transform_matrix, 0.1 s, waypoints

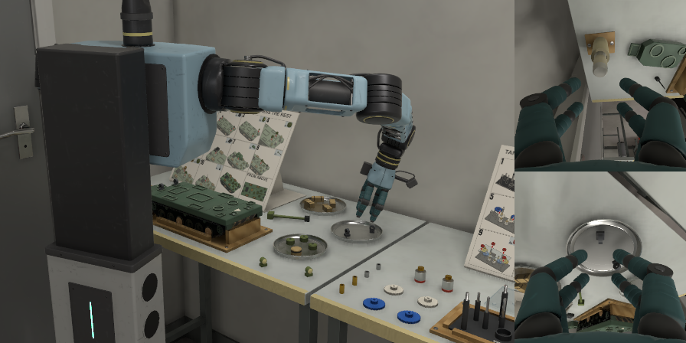R 468 -396 842, -9 29 -95, -96 -27 0, 31, tips 18 -23 131, 19 24 131, -19 23 131, -19 -23 131. L 531 365 938, -24 10 -97, -39 -92 0, 48, tips 19 32 131, 19 -32 131, -19 -32 131, -19 31 131. Base. Camera -1081 -774 1449, 87 39 -30, 41 -91 0
right matrix: 0.254 -0.963 -0.087 0.468 -0.917 -0.269 0.295 -0.396 -0.307 0.005 -0.952 0.842; gripper: 0.031; thumb: 0.018 -0.023 0.131; index: 0.019 0.024 0.131; middle: -0.019 0.023 0.131; ring: -0.019 -0.023 0.131
left matrix: 0.891 -0.389 -0.235 0.531 -0.375 -0.921 0.103 0.365 -0.257 -0.003 -0.966 0.938; gripper: 0.048; thumb: 0.019 0.032 0.131; index: 0.019 -0.032 0.131; middle: -0.019 -0.032 0.131; ring: -0.019 0.031 0.131
base: 0.000 0.000 0.000

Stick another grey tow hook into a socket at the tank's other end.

right matrix: 0.254 -0.963 -0.087 0.468 -0.917 -0.268 0.295 -0.396 -0.308 0.005 -0.951 0.832; gripper: 0.024; thumb: 0.018 -0.018 0.131; index: 0.019 0.019 0.131; middle: -0.019 0.017 0.131; ring: -0.019 -0.017 0.131
left matrix: 0.891 -0.389 -0.235 0.531 -0.375 -0.921 0.102 0.365 -0.256 -0.002 -0.967 0.938; index: 0.019 -0.032 0.132
base: 0.000 0.000 0.001
